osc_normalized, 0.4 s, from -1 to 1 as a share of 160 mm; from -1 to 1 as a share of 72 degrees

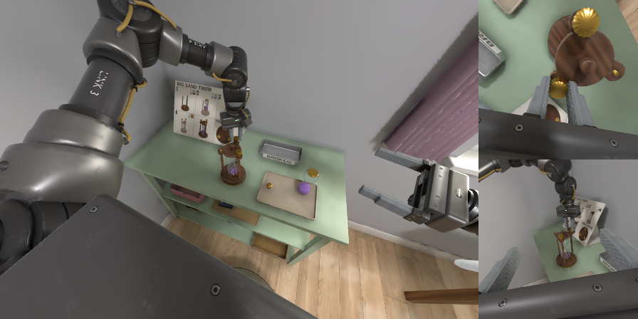R 426 -134 1184, 25 97 -7, 97 -24 8, 110. L 574 270 1004, 0 0 -100, -67 75 0, 24. Camera 120 34 1451, 59 29 -75, 44 -90 0

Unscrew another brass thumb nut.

[0.000, 0.000, 0.000, 0.000, 0.000, 0.000, -1.00, 0.000, 0.000, 0.000, 0.001, 0.000, 0.659, 1.00]
